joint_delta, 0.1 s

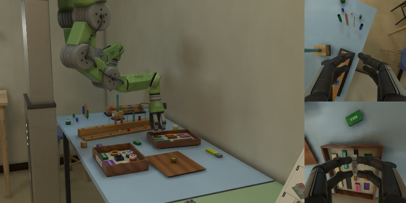R joints -26 -26 69 46 26 -111 -20, 424 -78 56, 4 -18 -98, 14 98 -17, 8, tips 18 -14 130, 18 10 130, -18 11 130, -18 -13 130. L joints 48 11 54 35 105 151 -5, 344 562 171, -31 -4 -95, -32 95 6, 11, tips 18 13 147, 18 -14 147, -18 -26 147, -18 28 147. Torso joints 770. Base. Camera -256 -1609 572, 38 90 -21, 92 -39 1

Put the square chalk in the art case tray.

R501501493500495509496492t500504498i500492496m500492496r500509495 L500499501500500500500500t500499500i500500500m500500500r500499501 B500500500
